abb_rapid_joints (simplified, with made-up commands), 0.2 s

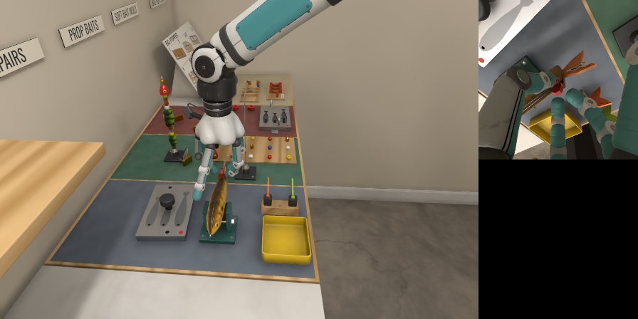R joints -4 44 81 0 55 160, 686 45 114, 0 0 -100, -91 -41 0, 21, tips 0 -19 147, 112 -36 130, 10 15 146, -11 15 146, -113 -37 129. Torso joints 735. Base. Camera 368 517 529, 41 -72 -56, -88 -48 -3
MoveAbsJ [-4.0,44.0,81.4,0.2,54.6,159.6], v10, fine, tool0;
g_MoveTo 20.6;
Set_thumb [0.0,-18.7,146.7];
Set_index [112.0,-36.2,130.1];
Set_middle [10.4,14.6,146.1];
Set_ring [-11.0,14.7,146.3];
Set_little [-113.0,-36.8,129.0];
Set_torso [734.8];
Set_base [0.0,0.0,0.0];

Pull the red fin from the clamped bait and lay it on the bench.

MoveAbsJ [-4.0,44.0,81.3,0.2,54.7,160.2], v10, fine, tool0;
g_MoveTo 17.3;
Set_thumb [0.0,-15.7,146.7];
Set_index [112.9,-36.2,129.1];
Set_middle [9.4,12.6,146.1];
Set_ring [-10.0,12.7,146.3];
Set_little [-113.1,-36.4,128.9];
Set_base [0.3,-0.1,0.0];
